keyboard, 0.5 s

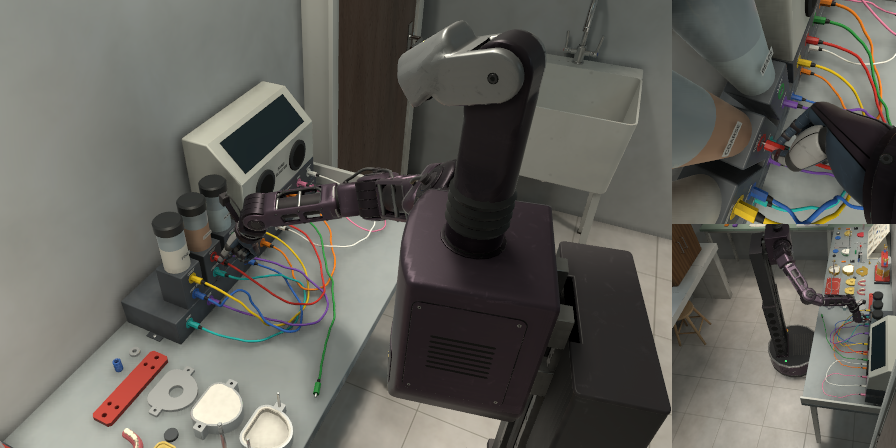R -256 863 966, -71 68 -19, 35 57 74, 2, tips 12 30 104, 13 50 106, 6 38 52, -8 36 47, -18 35 43. Base. Camera 1012, 0 62 79, 100 0 0

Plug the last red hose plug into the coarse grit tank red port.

> d3 f1 s2 z10 thumb 0 -7 0 index -1 9 0 middle 0 -1 4 ring 0 -1 4 little -1 0 3
